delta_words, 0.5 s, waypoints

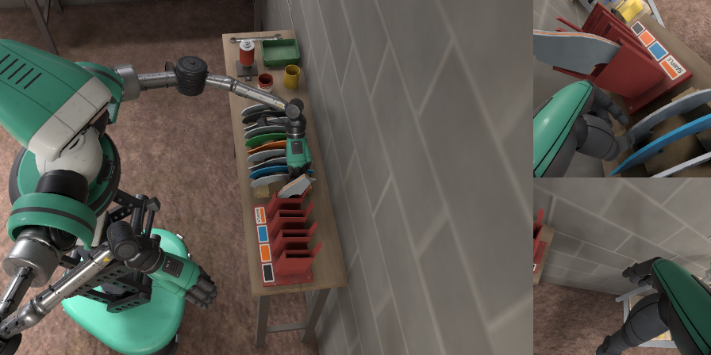R -133 1136 415, 0 100 0, 97 0 -26, 96, tips 15 -12 123, 21 106 124, 4 106 125, -13 107 122, -28 104 102. L 134 1467 916, 2 100 1, -13 0 99, 5, tips 15 -33 124, 16 -61 125, 6 -44 75, -10 -40 66, -22 -39 59. Base. Camera 2384, 3 85 52, 100 -4 0

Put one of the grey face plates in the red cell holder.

L down 19 open 1t500500500i499499500m500500500r500499500l500499500 B500500500
